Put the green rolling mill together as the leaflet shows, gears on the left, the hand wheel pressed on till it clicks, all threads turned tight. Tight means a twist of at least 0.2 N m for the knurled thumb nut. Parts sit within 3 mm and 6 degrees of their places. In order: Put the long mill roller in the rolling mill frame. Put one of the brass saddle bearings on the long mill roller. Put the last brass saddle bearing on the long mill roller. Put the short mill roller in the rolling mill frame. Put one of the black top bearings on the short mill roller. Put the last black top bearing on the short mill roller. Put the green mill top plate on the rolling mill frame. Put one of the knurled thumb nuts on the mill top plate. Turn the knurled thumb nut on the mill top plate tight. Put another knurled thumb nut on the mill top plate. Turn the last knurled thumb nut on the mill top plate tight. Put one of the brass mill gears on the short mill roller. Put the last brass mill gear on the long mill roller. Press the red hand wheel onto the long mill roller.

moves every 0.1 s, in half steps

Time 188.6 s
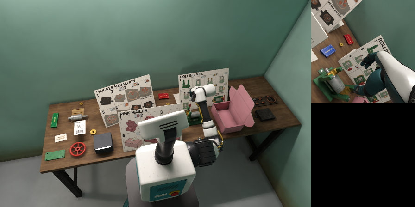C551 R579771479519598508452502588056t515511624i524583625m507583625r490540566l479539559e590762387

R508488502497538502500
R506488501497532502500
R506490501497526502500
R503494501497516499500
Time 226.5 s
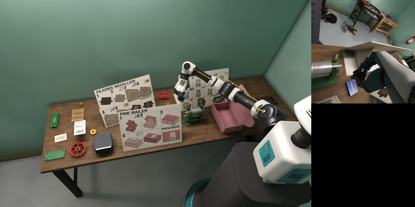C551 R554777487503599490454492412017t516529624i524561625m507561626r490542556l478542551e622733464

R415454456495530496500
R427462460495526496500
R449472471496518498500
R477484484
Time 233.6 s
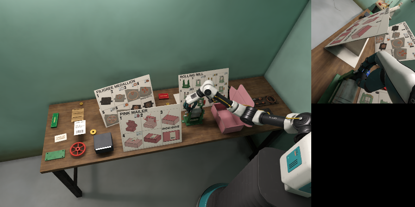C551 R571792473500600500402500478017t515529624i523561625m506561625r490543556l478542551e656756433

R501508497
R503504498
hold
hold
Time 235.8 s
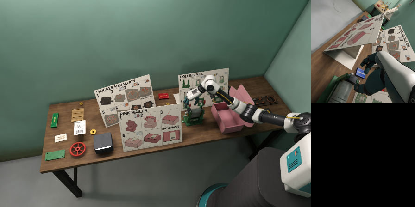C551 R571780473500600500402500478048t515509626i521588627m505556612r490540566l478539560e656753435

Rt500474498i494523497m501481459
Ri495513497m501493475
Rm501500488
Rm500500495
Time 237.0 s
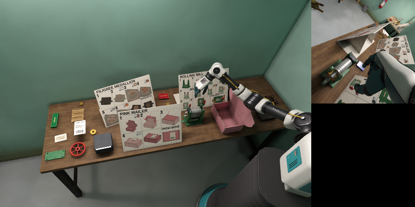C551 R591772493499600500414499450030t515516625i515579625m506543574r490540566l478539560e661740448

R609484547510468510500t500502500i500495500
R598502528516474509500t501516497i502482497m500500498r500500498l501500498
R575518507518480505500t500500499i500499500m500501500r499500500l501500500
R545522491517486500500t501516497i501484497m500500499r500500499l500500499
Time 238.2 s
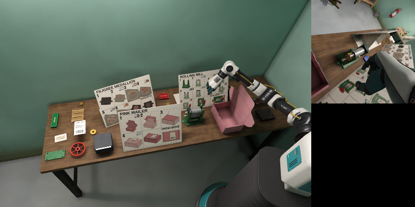C551 R613775502494599513423504436022t515521624i515572625m506544574r490540566l479539560e686736457

B498470472
B498464465
B497459461
B497457459
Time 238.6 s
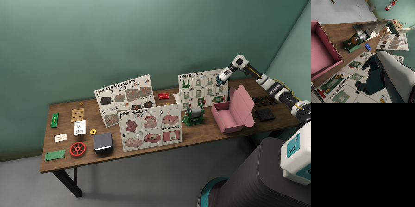C551 R637775523495599513417503445022t515521624i515572625m506544574r490540566l479539560e703736469

B497458459
B497460461
B498465466
B498471472
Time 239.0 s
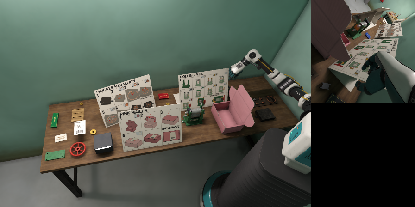C551 R663775541496599513411503454022t515521624i515572625m506544574r490540566l479539560e725736481

B499480480
B500489489
hold
hold
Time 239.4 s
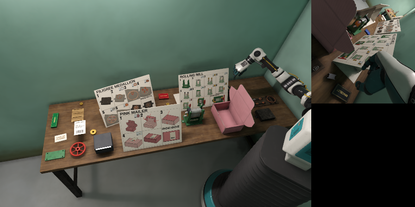C551 R670775545497599514410503456022t515521624i515572625m506544574r490540566l479539560e732736484

hold
hold
hold
hold
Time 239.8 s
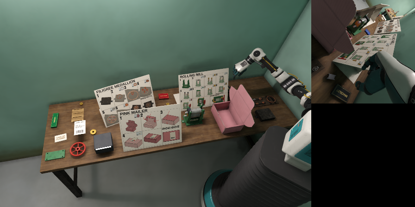C551 R670775545497599513410503457022t515521624i515572625m506544574r490540566l479539560e732736484

hold
hold
hold
hold
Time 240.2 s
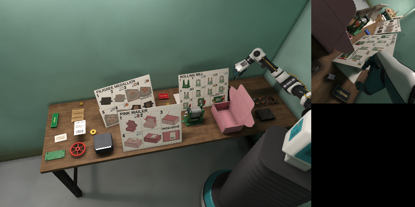C551 R670775545497599514410503456022t515521624i515572625m506544574r490540566l479539560e732736484

hold
R504530492504492502500
R510564486507484507500
R514594478512476511500
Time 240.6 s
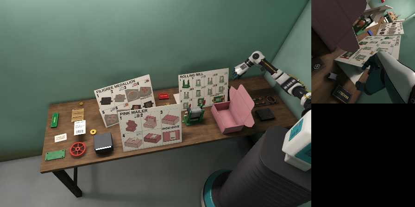C551 R671783544493598516413502451022t515521624i515572625m506544574r490540566l479539560e733738483

R519602478515474514500
R519602475515474514500
R518594473513476513500
R513576477512480511500
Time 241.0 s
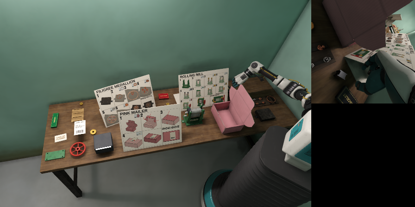C551 R674802540481596523423500437022t515521624i515572625m506544574r490540566l479539560e738743479

R509558482511486509500
R507530488506492506500
R503510493
hold
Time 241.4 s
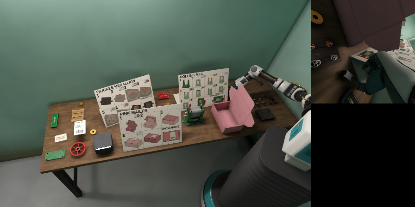C551 R675809538477594525426500433022t515521624i515572625m506544574r490540566l479539560e739746477

hold
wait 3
R499496498
hold
R498496497
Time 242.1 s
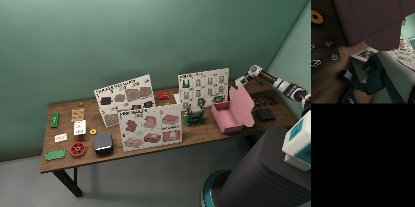C551 R675809539477594525426500433022t515521624i515572625m506544574r490540566l479539560e739746477

hold
hold
hold
R501520497
R502542499500502500500
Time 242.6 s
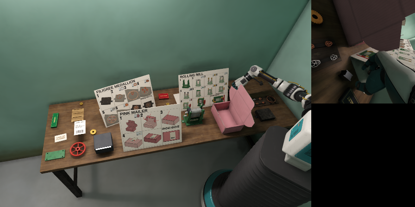C551 R675810539477594525426500433022t515521624i515572625m506544574r490540566l479539560e738746477

R501558497
R499556498502502499500
R498546497
R499532496
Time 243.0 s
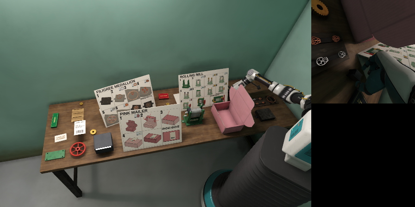C551 R675821539477594525425500434022t515521624i515572625m506544574r490540566l479539560e731751475

R501516497
hold
hold
hold
Rt500506500i500496500
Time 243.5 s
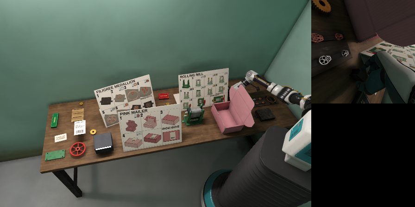C551 R675824539477594526425500434022t515521624i515572625m506544574r490540566l479539560e729752475

hold
Ri500496500
Rt500504500i500496500
Rt500504500i500496500
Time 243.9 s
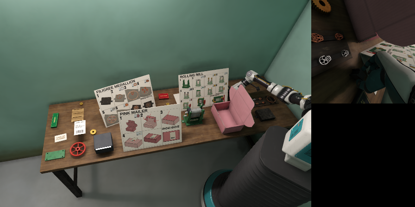C551 R675823539478594526425500434014t515527624i515568625m506544574r490540566l479539560e729752475

Rt500504500i500496500
Rt500504500i500496500
R499496496t500499500i500496500
Rt500501500i500499500
Rt501506498i501495498m500500499l500500499
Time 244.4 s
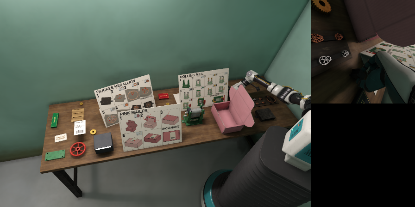C551 R675823539478594526425500434010t515529625i515564626m506544574r490540566l479539560e730752475

Rt501513497i501491497m500500497r500500497l500500497
Rt502516495i502487496l501500497
R501480497m500500497r500500497
R501450497t501514496m500500497r500500497l501501498
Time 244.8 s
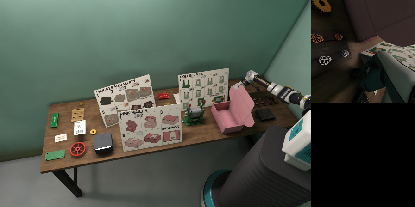C551 R675823539478594526425500434007t515532624i515564625m506544571r490540563l479539557e730752475

R497416499500502500500t501513496i502487496m500500497l500500498
R494394502498504501500m500500497r500500497l500500498
R487386506499508503500m500500497r500500497l500500498
R478386510499512503500
